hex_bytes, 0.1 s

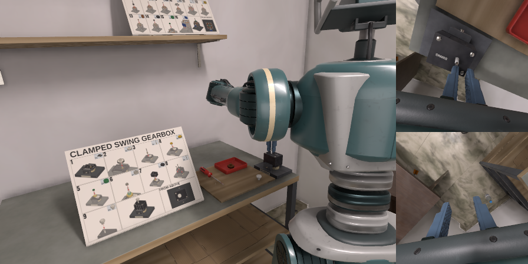R 617 350 912, 0 100 -1, -100 0 3, 40. L 319 433 1040, 0 100 1, -70 0 72, 13. Base. Camera 530, -2 30 95, 100 6 0

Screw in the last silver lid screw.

800800800800800800A3E80580380080080C54AE1B800800800
